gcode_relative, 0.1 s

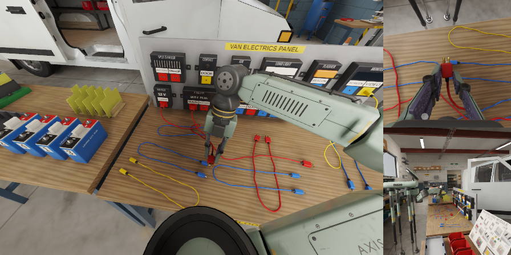R 510 -19 128, -25 8 -96, 17 98 4, 23. Base. Head 8 46. Camera 235 12 532, 69 10 -72, 15 -99 0

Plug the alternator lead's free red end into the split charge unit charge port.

G91 G1 X9.8 Y8.9 Z8.0 A0.4 B0.0 C-8.7 S0.3
